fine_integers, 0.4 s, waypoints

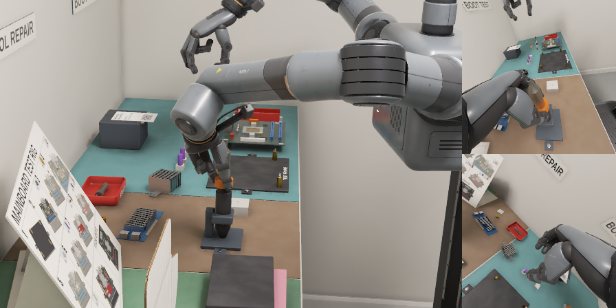R 485 -265 281, -1 0 -100, 100 5 -1, 48, tips 17 15 124, 26 79 124, 6 79 124, -13 40 66. L 473 68 135, -36 -8 -93, -22 97 0, 29, tips 17 -23 123, 26 -69 125, 6 -69 125, -13 -40 62. Base. Camera 601 1472 696, -9 -94 -34, -100 9 3
48480,-26474,28082,-21622,-22726,104,4753,1702,1467,12390,2645,7871,12428,560,7869,12417,-1309,4004,6626,47269,6837,13470,3124,-27459,559,2902,1701,-2345,12338,2553,-6901,12458,560,-6894,12479,-1323,-4045,6150,0,0,0

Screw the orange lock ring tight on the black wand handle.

48551,-26537,28080,-21615,-22722,109,4727,1714,1475,12392,2625,7917,12475,560,7922,12408,-1332,4017,6557,47251,6638,13270,-7793,-26615,-1607,1468,1886,-4545,11749,2459,-5662,12152,560,-5663,12072,-1327,-4148,5783,-15,-1,-4
